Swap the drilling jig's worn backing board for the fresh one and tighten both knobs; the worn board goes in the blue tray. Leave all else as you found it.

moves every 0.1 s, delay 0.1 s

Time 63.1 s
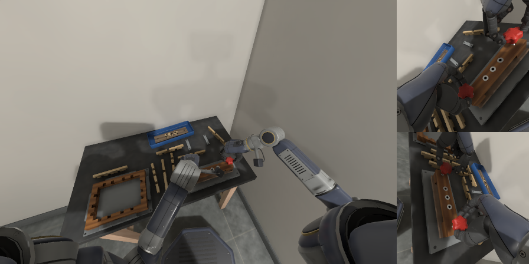C548 R535644333500600500406500535030t515524624i523569625m507569625r490543556l478541551e604608265 L493644318500600500498500400030t515476624i523430625m506431625r490457556l478458551e454636238

R499502499 L499503498
hold
hold
Rt502523493i499489497m499489496 L500500500t501478494i500511498m500511497
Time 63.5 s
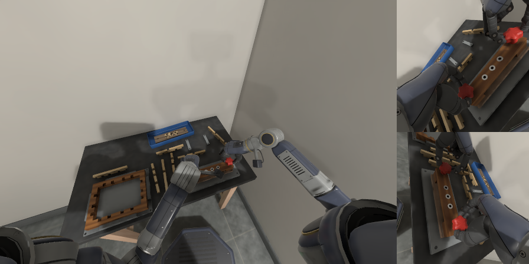C548 R535645332500600500407500536030t515524624i523569625m507569625r490543556l478541551e604609265 L493645318501600500498500400030t515475624i522430625m505431625r490457556l478458551e453636238

R497500500t499500500i500499500m500499500 L500500501t501500500i500501500m500501500
R495500501t500499500i500501500m500501500 L500500503t500501500i500498500m500498500
R493499501t500498500i500503500m500503500 L500500505t500502500i499497500m500497500
R492499502t501499499i500505500m500505500 L499499507t500501499i500495500m500496500e510498501
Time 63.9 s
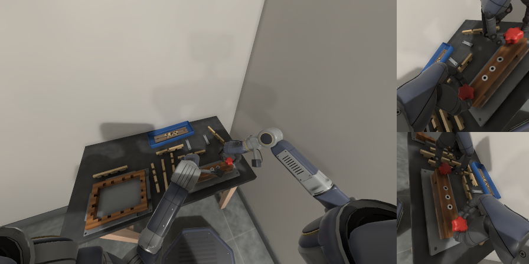C548 R534645333500600500407500536037t514518625i523570625m507570625r490543556l478541551e603609266 L493645319500600500498500400037t513481624i523429625m506430625r490457556l478458551e455636239

R491500501t501495499i500508500m500508500r500499502l500499501 L497499508t501506499i500492500m500492500r500501502l500501502
R488500496t501494499i500511500m500511500r500496504l500498505 L492500508t502507499i501490500m500491500r500500504l500502504
R485499491i500507500m500507500r500499505l500499504 L486500508i501494500r500501504l500501503
R482499492r500499503l501499503 L486500510t500499500m501496500r500503504l501502503
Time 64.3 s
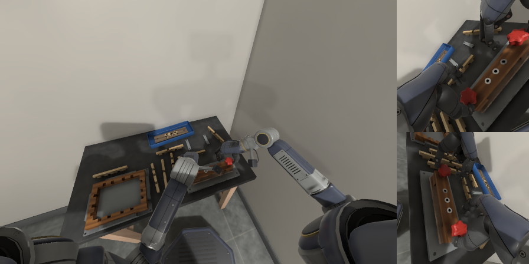C548 R530645332500600500407500536059t514506624i523581625m507581625r490541559l478540554e602609267 L491645322501600500498500400059t517494624i523419625m506420625r490458560l478460555e456636239

R481500497t502504500r500501504l501500502 L490500513t499495500r500502504l501502503
R483500504t501507500 L496500516t499493500r500502504
R487500510t500509500r500501503l500500502 L503499517t501490500r500500502
R493500515t497511500r500500502l500500502 L510499514t504489501r500500502l500500501
